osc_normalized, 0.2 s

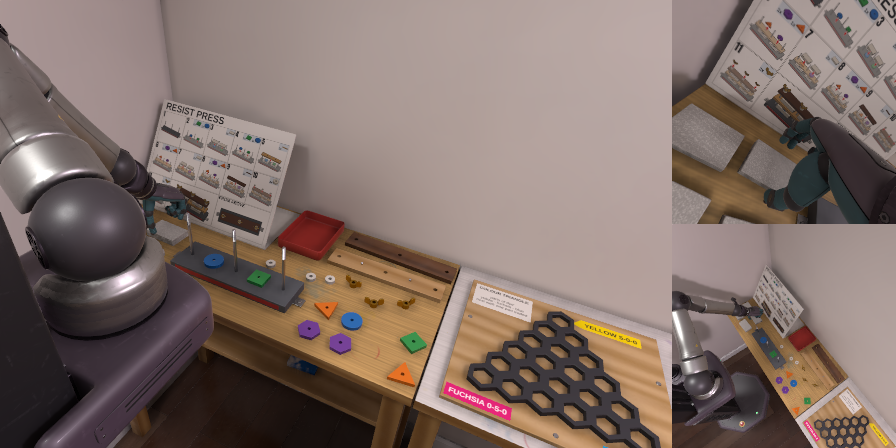R 484 337 43, 0 0 -100, 100 -5 0, 68, tips 15 5 124, 24 88 125, 6 88 125, -10 40 66, -22 39 60. Base. Camera -204 -398 700, 77 30 -56, 41 -91 8

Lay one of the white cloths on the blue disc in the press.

[0.002, 0.005, -0.074, 0.000, 0.000, 0.000, -0.41, 0.000, 0.000, 0.000, 0.000, 0.000, 0.000, 0.000, 0.000, 0.000, 0.000, 0.000, 0.000, 0.000, 0.000, 0.000, 0.000, 0.000, 0.000]
